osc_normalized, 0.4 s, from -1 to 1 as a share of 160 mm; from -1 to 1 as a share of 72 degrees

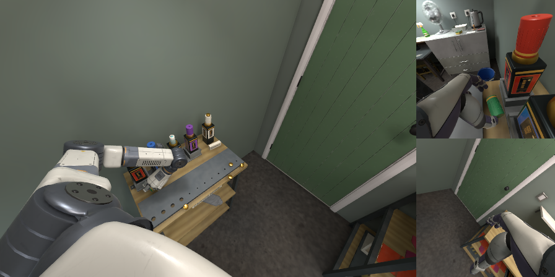R 428 -456 392, 0 0 -100, 100 0 0, 96, tips 15 -12 123, 21 106 124, 4 106 125, -13 107 122, -28 104 102. L 305 487 82, 5 46 -89, 100 -10 0, 69, tips 15 -5 124, 24 -88 125, 7 -89 126, -10 -40 66, -22 -39 60. Base. Head 32 44. Camera 120 44 765, 61 38 -70, 53 -85 0

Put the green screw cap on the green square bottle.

[0.000, 0.000, 0.000, 0.000, 0.000, 0.000, -1.00, 0.000, 0.000, 0.000, 0.000, 0.000, 0.000, 0.000, 0.000, 0.000, 0.000, 0.000, 0.000, 0.000, 0.000, 0.000, 0.003, 0.005, -0.031, 0.000, 0.000, 0.000, -0.43, 0.000, 0.000, 0.000, 0.000, 0.000, 0.000, 0.000, 0.000, 0.000, 0.000, 0.000, 0.000, 0.000, 0.000, 0.000, 0.000, 0.000, 0.000, 0.000, 0.000]
